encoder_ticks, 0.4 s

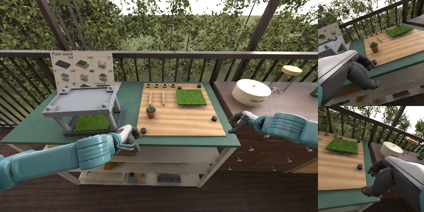R joints 74 78 -91 122 34 -52 103, 478 -337 105, 19 32 -93, 87 -50 0, 45, tips 15 17 124, 24 76 126, 6 77 126. L joints 49 43 -70 138 18 -86 98, 396 89 104, 7 -37 -93, -99 -17 -1, 44, tips 15 -17 125, 23 -76 125, 6 -76 126. Torso joints 338. Base. Head 0 44. Camera 140 0 558, 72 0 -69, 0 -100 0
2894,2940,1018,3436,2431,1462,3219,45,15,17,124,24,76,126,6,77,126,2601,2540,1254,3615,2248,1074,3165,44,15,-17,125,23,-76,125,6,-76,126,338,0,0,2048,2048,2544

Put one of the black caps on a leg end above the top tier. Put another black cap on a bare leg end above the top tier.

2895,2828,1033,3273,2472,1494,3166,45,15,17,124,24,76,126,6,77,126,2626,2514,1279,3465,2293,1177,3099,44,15,-17,125,23,-76,125,6,-76,126,338,0,0,2048,2048,2544
